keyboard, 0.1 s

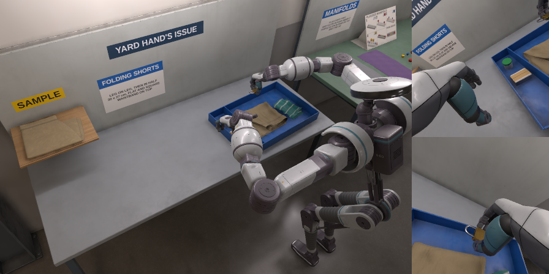R 372 1347 1707, -1 100 3, -35 -3 93, 35, tips 21 29 153, 30 84 154, 6 84 154. L 151 1301 1242, 0 100 1, 61 1 -79, 84, tips 21 -6 153, 30 -110 155, 6 -110 155. Base. Camera 2328, 2 73 68, 100 -2 0

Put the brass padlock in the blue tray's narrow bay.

R> a4 s21 q1 x15 L> a5 r2 s13 z4 index 0 -1 0 middle 0 -1 0
